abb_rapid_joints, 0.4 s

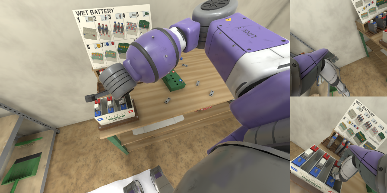R joints 113 32 -108 131 47 -89 113, 413 -59 1000, 0 0 -100, 99 -16 0, 15, tips 16 25 124, 15 65 125, 6 45 63, -10 42 57. L joints 3 54 49 134 69 -98 15, 331 398 1095, 0 0 -100, -100 0 0, 96, tips 15 12 123, 21 -106 124, 4 -106 125, -13 -107 122. Torso joints 488. Base. Head -27 53. Camera 121 -34 1371, 53 -28 -80, -46 -89 0
T_ROB_R: MoveAbsJ [112.6,32.3,-108.2,130.7,47.3,-88.9,112.7], vmax, fine, tool0;
T_ROB_R: g_MoveTo 14.9;
T_ROB_R: Set_thumb [16.4,24.9,124.0];
T_ROB_R: Set_index [15.3,65.2,124.9];
T_ROB_R: Set_middle [6.3,44.5,63.3];
T_ROB_R: Set_ring [-10.0,42.1,56.6];
T_ROB_L: MoveAbsJ [2.5,54.4,49.2,134.1,68.9,-97.7,14.6], vmax, fine, tool0;
T_ROB_L: g_MoveTo 96.0;
T_ROB_L: Set_thumb [15.1,12.0,123.1];
T_ROB_L: Set_index [21.1,-105.7,124.2];
T_ROB_L: Set_middle [4.0,-106.2,125.3];
T_ROB_L: Set_ring [-12.5,-106.9,121.5];
Set_torso [487.8];
Set_base [0.0,0.0,0.0];
Set_head [-27.5,53.4];

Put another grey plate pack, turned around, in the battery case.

T_ROB_R: MoveAbsJ [115.1,31.4,-105.7,123.4,51.9,-85.6,106.3], vmax, fine, tool0;
T_ROB_R: g_MoveTo 11.3;
T_ROB_R: Set_thumb [15.4,27.9,124.0];
T_ROB_R: Set_index [15.4,64.6,125.8];
T_ROB_R: Set_middle [6.3,43.7,72.5];
T_ROB_R: Set_ring [-10.0,40.2,65.2];
T_ROB_L: MoveAbsJ [2.4,54.4,49.0,134.0,68.8,-97.6,14.6], vmax, fine, tool0;
Set_base [-0.1,0.0,0.0];
Set_head [-27.4,53.3];
